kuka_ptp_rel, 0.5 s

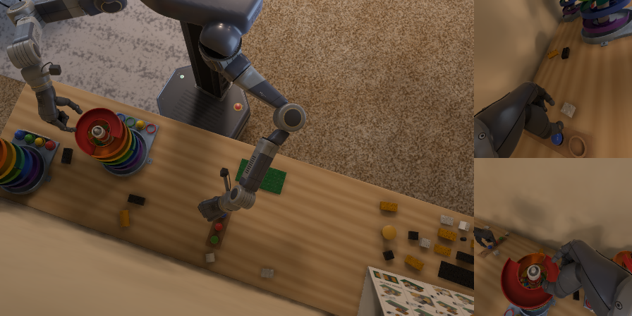R joints 46 81 -57 102 84 -80 45, 487 -91 1102, -14 44 -89, 96 27 -2, 27, tips 15 18 124, 15 76 126, 6 43 74, -10 40 66, -21 39 59. L joints 76 71 -98 70 109 -55 -55, 493 386 804, -6 -7 -100, -76 65 0, 23, tips 15 -20 125, 14 -73 125, 7 -43 74, -10 -40 66, -22 -40 59. Torso joints 548. Base. Camera 558 540 2250, -18 -11 -98, -50 87 0

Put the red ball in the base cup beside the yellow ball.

R: PTP_REL {A1 0.06, A2 0.03, A3 0.07, A4 0.13, A5 0.04, A6 -0.05, A7 0.08}
R: GRIP(27.1)
L: PTP_REL {A1 -11.02, A2 0.47, A3 7.32, A4 -26.12, A5 6.00, A6 -6.24, A7 -6.04}
L: GRIP(23.2)
